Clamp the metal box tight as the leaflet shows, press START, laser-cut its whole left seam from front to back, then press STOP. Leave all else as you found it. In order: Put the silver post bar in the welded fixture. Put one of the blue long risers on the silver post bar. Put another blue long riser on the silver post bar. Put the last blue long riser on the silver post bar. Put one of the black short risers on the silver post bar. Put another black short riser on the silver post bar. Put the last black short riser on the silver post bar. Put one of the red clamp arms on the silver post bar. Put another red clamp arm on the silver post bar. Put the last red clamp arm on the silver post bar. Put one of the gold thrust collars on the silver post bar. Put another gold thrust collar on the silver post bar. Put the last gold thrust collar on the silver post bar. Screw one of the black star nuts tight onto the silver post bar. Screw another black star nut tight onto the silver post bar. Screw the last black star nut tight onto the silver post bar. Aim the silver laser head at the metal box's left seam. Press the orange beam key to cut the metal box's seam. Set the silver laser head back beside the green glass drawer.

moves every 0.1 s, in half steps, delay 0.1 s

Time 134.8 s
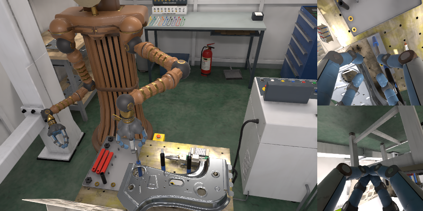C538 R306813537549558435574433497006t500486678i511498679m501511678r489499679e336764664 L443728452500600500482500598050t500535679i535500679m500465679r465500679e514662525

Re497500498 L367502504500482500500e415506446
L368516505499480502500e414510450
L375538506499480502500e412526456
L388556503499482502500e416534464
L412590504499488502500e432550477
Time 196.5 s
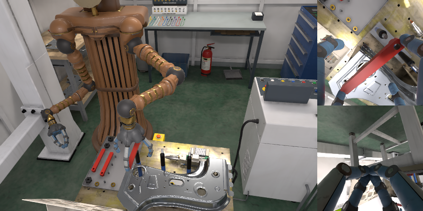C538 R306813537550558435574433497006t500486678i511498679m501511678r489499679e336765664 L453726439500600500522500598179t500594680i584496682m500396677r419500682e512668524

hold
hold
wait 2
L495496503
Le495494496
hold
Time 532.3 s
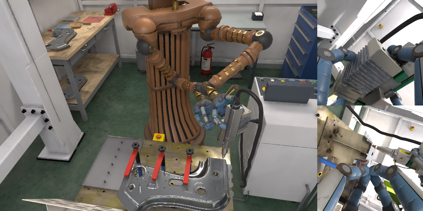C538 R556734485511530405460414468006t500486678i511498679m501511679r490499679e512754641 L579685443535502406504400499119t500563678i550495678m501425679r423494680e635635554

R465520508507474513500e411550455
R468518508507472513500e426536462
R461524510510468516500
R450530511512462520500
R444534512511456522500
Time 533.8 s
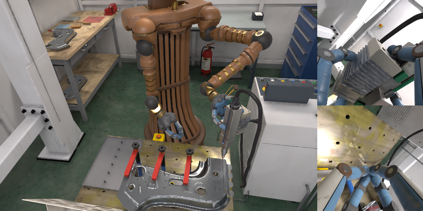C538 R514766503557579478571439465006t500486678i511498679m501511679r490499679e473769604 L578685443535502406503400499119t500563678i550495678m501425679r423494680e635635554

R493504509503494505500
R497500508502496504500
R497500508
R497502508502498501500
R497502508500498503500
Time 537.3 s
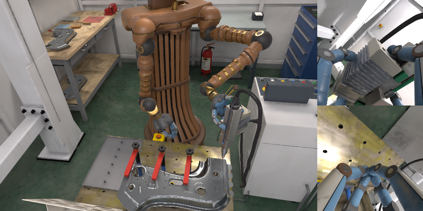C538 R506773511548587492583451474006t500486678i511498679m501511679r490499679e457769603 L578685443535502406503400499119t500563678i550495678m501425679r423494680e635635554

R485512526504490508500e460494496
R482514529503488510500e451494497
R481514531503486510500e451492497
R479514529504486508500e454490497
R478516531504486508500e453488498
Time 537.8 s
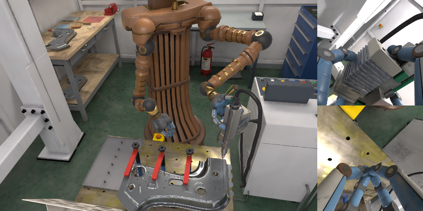C538 R500778518541591500590459483006t500486678i511498679m501511679r490499679e442766604 L578685443535502406503400499119t500563678i550495678m501425679r423494680e635635554

R467526551508478516500e427478498
R456538572510468523500e398466496
R449546584510464526500e390456494
R446548587512462527500e398452490
R452546577513464526500e406448474
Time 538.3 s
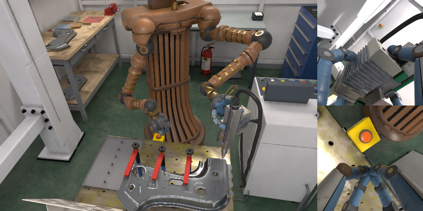C538 R488789537519597517598480508006t500486678i511498679m501511679r490499679e415756604 L578685443535502406503400499119t500563678i550495678m501425679r423494680e635635554

R463544560511470522500e414442454 L502490504
R476540540507482513500e431448455
R487538520e449460467
R495534509500498500500e463468473
R499532504e470472471
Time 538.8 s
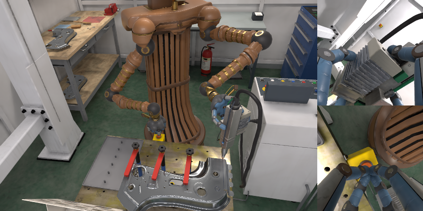C538 R481801546505597524597490522006t500486678i511498679m501511679r490499679e397743595 L578685443535502406503400499119t500563678i550495678m501425679r423494680e635636554

R500520503e482482478
Re495494491
R499498502
hold
hold
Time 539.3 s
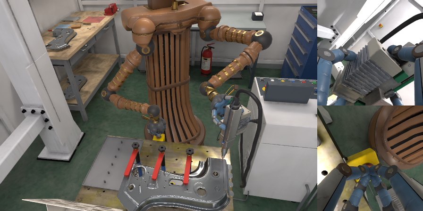C538 R481804546505597524597490522006t500486678i511498679m501511679r490499679e394740592 L578685443535502406503400499119t500563678i550495678m501425679r423494680e635636554

hold
L502488504
R502500501 L503488505
Rm500496498
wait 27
Rm499496498
hold
hold
hold
hold
hold
hold
hold
hold
hold
hold
hold
hold
hold
hold
hold
hold
hold
hold
hold
hold
R500510503 L500490503
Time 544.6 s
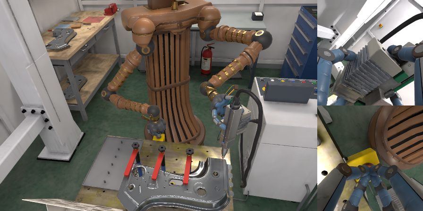C538 R481804546505597524597490522006t500486678i511498679m501511679r490499679e394740592 L579685443535502406503400499119t500563678i550495678m501425679r423494680e636635555

R500520503 L500490497
R500514503 L499488492
Rm499496498r502500499 L497488485
Rt500505498i492500496m499492496r505500497 L495490481
Rr506500497 L494490475
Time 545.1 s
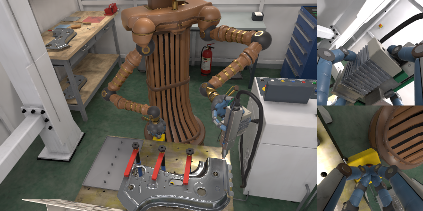C538 R481806546505597523597490521006t500486678i511498679m502512679r492500677e394740593 L578685440535502406503400499119t500563678i550495678m501425679r423494680e634637553

Rt500506498i491501496m499491496 L494488475
L494488475e480502489
L494488475e480502489
Ri491501495r507499497 L494486475e485510490
Rm498490495 L496488476e485510490
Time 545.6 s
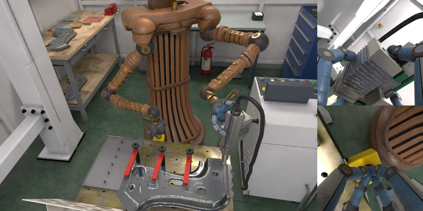C538 R481806546505597523597490521005t500487678i510499679m502512679r492501677e394740592 L576685431535502406503400499119t500563678i550495678m501425679r423494680e629638551

L494488475e485512490
L494488475e485514490
L494488475e485514490
L493488477e480510489
L495488478
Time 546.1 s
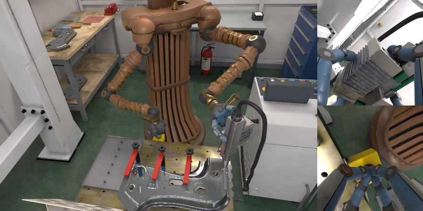C538 R481806546505597523597490521005t500487678i510499679m502512680r492500678e394740593 L575685423535502406503400499119t500563678i550495678m501425679r423494680e624640548

L496488476
L494488475
L494488475
L494488475
L494486475
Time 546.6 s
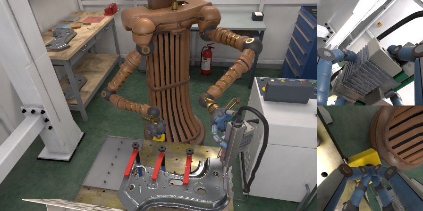C538 R481806546505597523597490521005t500487678i510499679m502512680r492500678e394740592 L573685415535502406503400499119t500563678i550495678m501425679r423494680e619643546

L493488477
L496488476
L496488476
L494486475
L493488477
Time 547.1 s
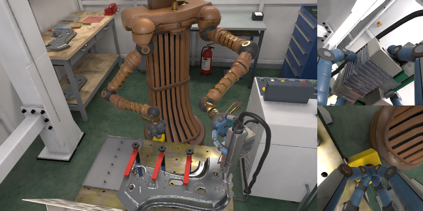C538 R481806546505597523597490521005t500487678i510499679m502512680r492500678e394740592 L571685406535502406503400499119t500563678i550495678m500425679r423494680e614646543

L493488479
L496488482
L500486487e481502495
R501500506 L498488493
R501482506e489486478 L497486500
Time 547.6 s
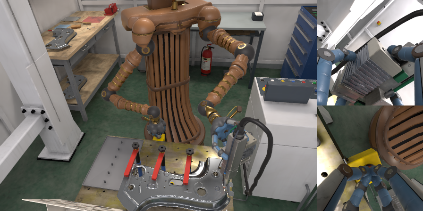C538 R481806546505597523597490521005t500487679i510499679m502512680r492500678e394740593 L570685400535502406503400499119t500563678i550494678m500425679r423494680e609647542

R502464504t500506497i490501495e479472463 L499484504
R502458504t500507497m499489495r509500496e486478469 L503470505
R502458504t500508497i488501494m499488494r510500495e495492483 L503460505
R502474504t500508496i487501493m499487493r511500494 L501466506
Rt500509495i486501492m499486492r512500493
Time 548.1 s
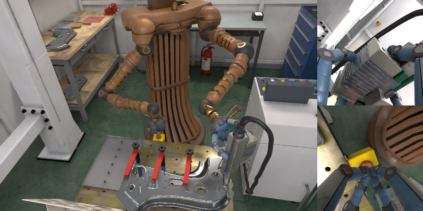C538 R481797546505597523597490522005t500487679i510499679m501512680r491500679e391736587 L570681400535502406504400499119t500563678i550494678m500425679r423494680e609645542

Rt500510495i485501492m499484491r513500492
Rt500510494i484501490m499483490r515500491 L502490504
Rt500508495i487501492m499486492r512500493
Rt500503498i494501496m499493496r505500497
Ri495501497m500494496r504499497 L502484507
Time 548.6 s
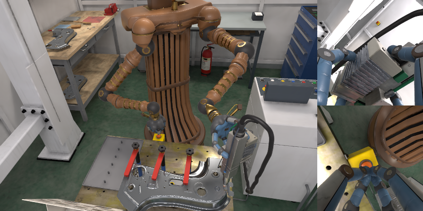C538 R481797546505597524597490522004t500488679i510499679m501512680r492500679e391736587 L570681400535502406504400499119t500563678i550494678m500425679r423494680e609645542

Rt500503498
hold
hold
hold
R500500503r504499498 L501488508
R500502503 L503490512
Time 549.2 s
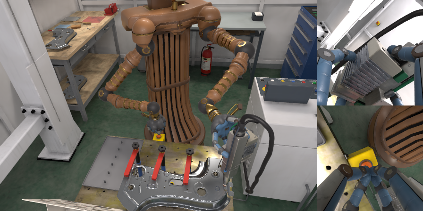C538 R481797546505597524597490522006t500487679i510499679m501512680r491500678e391736587 L570681400535502406503400499119t500563678i550494678m500425679r423494680e610644542

R500504503t500503498 L505492517
R500508503m499494497 L504494521
R500510503 L504494521
R500510503 L505494519
R500512503 L505494517
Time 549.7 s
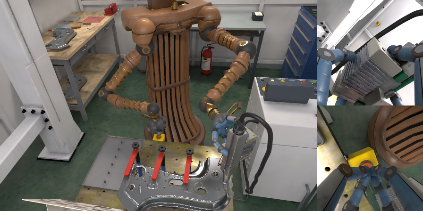C538 R481799546505597524597490522006t500486679i510499679m501512680r491500679e391736588 L571682404535502406503400499119t500563678i550494678m500425679r423494680e613644543

R500512503 L503494515
R500510503i495500497 L500494513
R500508503 L500494510
R500506503 L501494508
R500504503 L504492508
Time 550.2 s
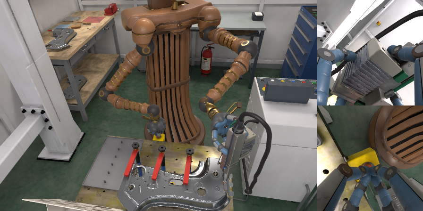C538 R481803546505597524597490522006t500486679i510499679m501512680r491500679e391736588 L571684406535502406503400499119t500563678i550494678m500425679r423494680e614644544

R500502503 L502492507
R500502503i495501497
R500500503 L501490506
hold
hold
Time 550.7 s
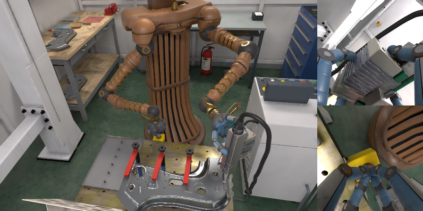C538 R481804546505597524597490522006t500486679i510499679m501512680r491500679e391736588 L571685407535502406503400499119t500563678i550494678m500425679r423494680e615645544

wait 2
L499488504
hold
Rt500503498
hold
Rm500495497
R500500503
R500510503 L500488503
R500520503r503500498 L500488497
R502514504 L497488490
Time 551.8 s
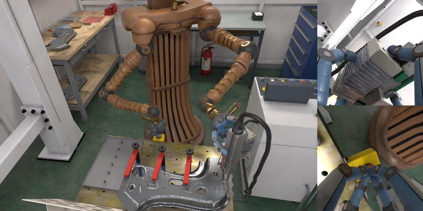C538 R481806546505597524597490522007t500486678i510499679m501512679r491500678e391737589 L571685406535502406503400499119t500563678i550494678m500425679r423494680e614645544

R501508506t500505498i491500495m499491495r506499497 L496488486
L495488483
Rt500506498m499490495 L496488482
R502504507i491501496r506499497 L498488486
R502498507 L498488493
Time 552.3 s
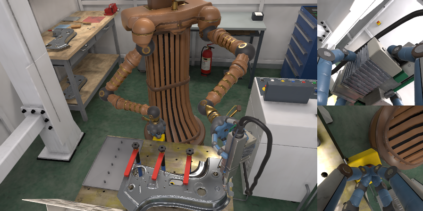C538 R481806546505597523597490521005t500487678i510499679m502512679r492501678e391737589 L570685401535502406503400499119t500563678i550494678m500425679r423494680e609648542

R502482507r507499497
R502464504m499489495 L499482504
R502456504t500507497i490501495r508500496 L501470506
R502458504i489501494m499487494r509500495 L501460506
R500476503t500508496i488501493m499486493r511500494 L502466504
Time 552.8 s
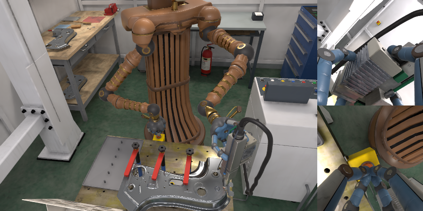C538 R481799546505597523597490521005t500487679i510499680m501512680r492500679e391736588 L570683400535502406503400499119t500563678i550494678m500425679r423494680e609646542

R500492503t500509495i486501492m499485492r512500493
R500498503i485501492m499484491r513500493
Rt500510494i484501491m499483490r514500492
Rt500511494i483501490m499482489r515500491
Rt500506497i490500494m500489494r509499495
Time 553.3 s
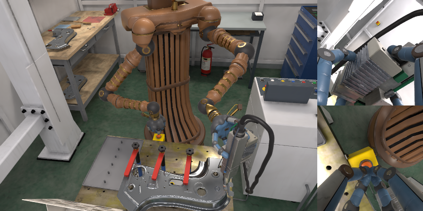C538 R481797546505597524597490522004t500488679i509499680m501512680r492500679e391736588 L570681399535502406503400499119t500563678i550494678m500425679r423494680e609646542

R500478503t500503498i495500496m500494496r504499497e498492483
R502450501t500503498e484470459 L501488506
R515438481498510493500r504499497e490476461
R534440453494524482500t500503498i494500497e510508487
R546448432490532477500r504499498e528532507
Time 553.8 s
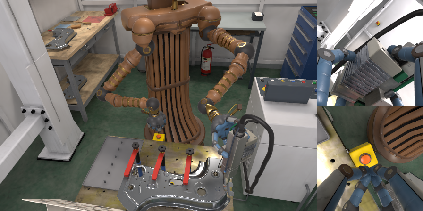C538 R485785540513597521598484513006t500487679i510499679m501512680r491500678e390733583 L570681400535502406503400499119t500563678i550494678m500425679r423494680e609646542

R552456424488536473500e537540514
R554460423487538472500r504500498e542542515
R554462423487538472500
R555462421487540472500
R555462421485540470500
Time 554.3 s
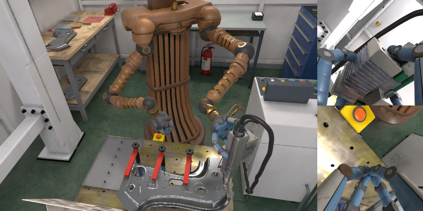C538 R500774518540591502590460483006t500486679i510499679m501512680r491500678e401744586 L570681400535502406503400499119t500563678i550494678m500425679r423494680e609646542

R555458424485540470500
R557454425485540470500
R556448429485540470500
R555442434484542469500m501494497
R556436439483546466500t500503498i495501497
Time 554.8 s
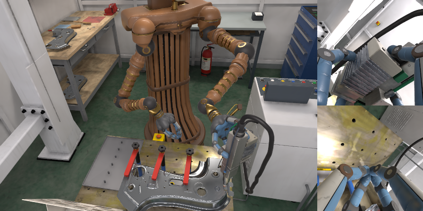C538 R516761497559576473565436460006t500486679i510499679m501512680r491500678e419757590 L570681400535502406503400499119t500563678i550494678m500425679r423494680e609646542

R556432445482546465500
R554426451479546465500e584536533
R552420454480548467500i495500497r503499498e583530527
R552418457482548465500e594526523
R553418455482546465500e599524517
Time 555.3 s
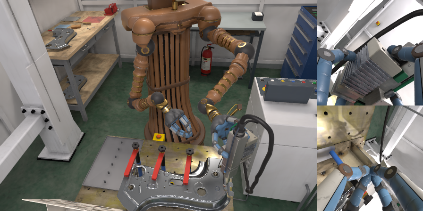C538 R531741481560550437521415452007t500486679i510499679m501512680r491500678e443766597 L570681400535502406503400499119t500563678i550494678m500425679r423494680e609646542

R542428454487536472500m500494497r503500498e609520504
R526444454495522481500
R519456454500514487500
R512468456503508492500
R504480460507498498500e639484470
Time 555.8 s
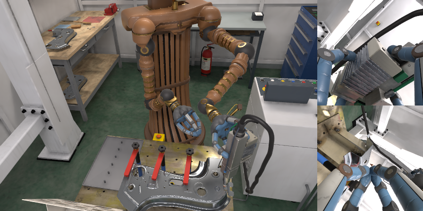C538 R538727467554539425497412453007t500486679i510499679m501512680r491500678e478768596 L570681399535502406504400499119t500563678i550494678m500425679r423494680e609646542

R499484466510492500500e624476453
R496484466512490502500e608470440
R499486466512490504500e592464432
R497484465512490504500e583458428
R495484458515488504500
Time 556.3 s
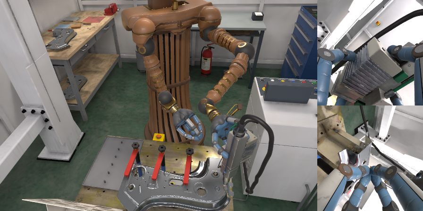C538 R537724457559547435504418443007t500486679i510499679m501512680r491500678e504760580 L570681400535502406503400499119t500563678i550494678m500425679r423494680e609646542

R494484447518484504500
R494484439519484505500
R493482435522482505500
R490480426525480504500
R490478426523480506500 L501486506
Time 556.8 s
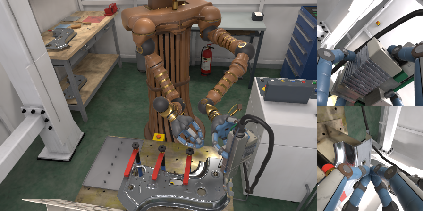C538 R536722439567560457517431430007t500486679i510499679m501512680r491500678e518740549 L570681400535502406504400499119t500563678i550494678m500425679r423494680e609645542

R491482444518484506500
R495488468512490504500
R499492489506496502500
hold
Rt500503498
